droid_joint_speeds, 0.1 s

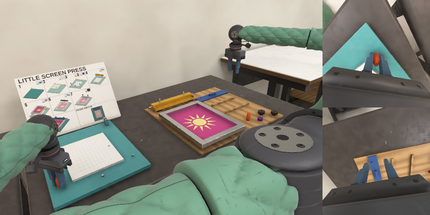R joints 94 53 -92 83 92 -92 -65, 884 -440 890, 0 0 -100, -100 -8 0, 44. L joints 86 88 -94 116 86 -83 -19, 590 580 775, 0 0 -100, 74 67 0, 17. Torso joints 509. Base. Camera -90 522 1322, 80 -40 -45, -46 -88 -5

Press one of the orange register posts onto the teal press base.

[0.00, -0.01, 0.00, -0.01, 0.00, 0.00, 0.00, 0.60, -0.04, -0.02, -0.02, -0.02, -0.02, 0.05, 0.00, 1.00, -0.001, 0.000, 0.000, 0.00]
